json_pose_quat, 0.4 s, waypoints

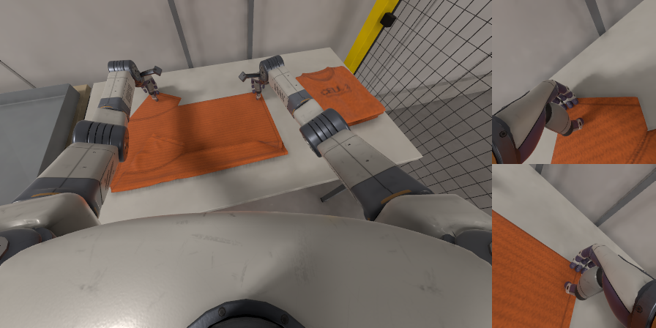R 777 -49 838, 3 0 -100, 97 25 3, 30, tips 15 25 124, 21 69 125, 4 69 125, -13 70 122, -28 72 109. L 768 437 837, 2 0 -100, -97 -25 -2, 30, tips 15 -24 124, 21 -69 125, 4 -69 126, -13 -70 122, -27 -72 109. Base. Head 0 63. Camera 113 0 1394, 45 0 -89, 0 -100 0
{"right": {"position": [0.777, -0.049, 0.838], "rotation": [0.011, 0.613, 0.790, 0.009], "gripper": 0.030, "thumb": [0.015, 0.025, 0.124], "index": [0.021, 0.069, 0.125], "middle": [0.004, 0.069, 0.125], "ring": [-0.013, 0.070, 0.122], "little": [-0.028, 0.072, 0.109]}, "left": {"position": [0.768, 0.437, 0.837], "rotation": [0.009, -0.790, 0.612, -0.009], "gripper": 0.030, "thumb": [0.015, -0.024, 0.124], "index": [0.021, -0.069, 0.125], "middle": [0.004, -0.069, 0.126], "ring": [-0.013, -0.070, 0.122], "little": [-0.027, -0.072, 0.109]}, "base": [0.000, 0.000, 0.000], "head": [0.001, 1.101]}

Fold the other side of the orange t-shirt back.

{"right": {"position": [0.777, -0.049, 0.831], "gripper": 0.029, "thumb": [0.015, 0.024, 0.124], "ring": [-0.013, 0.071, 0.122]}, "left": {"position": [0.769, 0.436, 0.831], "thumb": [0.015, -0.025, 0.125]}, "head": [0.000, 1.098]}
